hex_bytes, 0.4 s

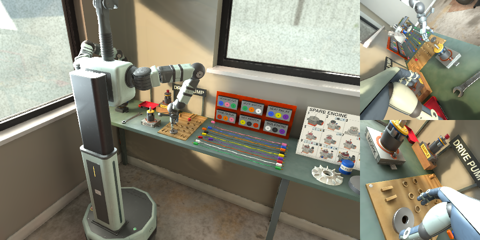R -31 792 1453, 0 100 0, 14 0 99, 65, tips 13 0 105, 20 78 106, 6 78 105, -8 34 55. L -340 626 1801, 0 100 1, -91 0 42, 81, tips 13 10 103, 18 -89 104, 3 -89 105, -11 -90 102. Base. Camera 1638, 1 46 89, 100 -2 0

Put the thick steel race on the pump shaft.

7C87D687D8008008002EA8008008008008008008008008008008008007FC7FF802800800800000800800800800800800800800800800800800800800800
